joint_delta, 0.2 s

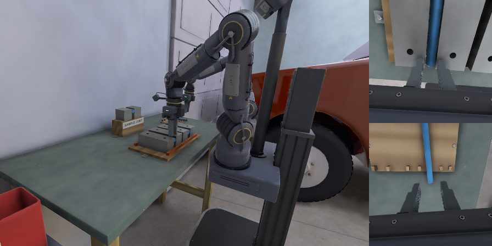R joints 2 22 3 97 -25 59 8, 477 -249 904, 7 0 -100, 9 -100 0, 34. L joints 42 2 50 125 -25 60 22, 315 225 907, -2 0 -100, 0 -100 0, 24. Torso joints 424. Base. Camera -53 894 1167, 41 -87 -27, -89 -44 7

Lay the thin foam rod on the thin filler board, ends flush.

R503511496515494474506500 L505458489467546545441540 B500500500
